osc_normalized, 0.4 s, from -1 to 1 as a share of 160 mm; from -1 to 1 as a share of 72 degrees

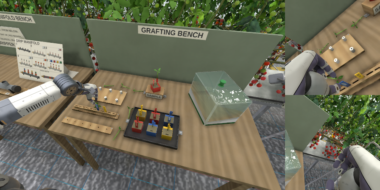R 549 -376 344, 35 -19 -92, 81 -43 40, 16, tips 17 25 107, 17 69 108, 6 43 74, -10 40 66, -22 39 60. L 547 409 121, 0 0 -100, -100 0 0, 6, tips 15 -32 125, 15 -62 126, 7 -43 74, -10 -40 66, -21 -39 59. Base. Head 15 45. Camera 129 21 665, 68 18 -71, 26 -97 0

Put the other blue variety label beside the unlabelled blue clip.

[0.000, 0.000, 0.000, 0.000, 0.000, 0.000, 0.67, 0.000, 0.000, 0.000, 0.000, 0.000, 0.000, 0.000, 0.000, 0.000, 0.000, 0.000, 0.000, 0.000, 0.000, 0.000, 0.016, 0.012, -0.074, 0.001, -0.007, 0.000, 0.89, 0.000, 0.000, 0.000, 0.000, 0.000, 0.000, 0.000, 0.000, 0.000, 0.000, 0.000, 0.000, 0.000, 0.000, 0.000, 0.000, 0.000, 0.000, 0.000, 0.000]
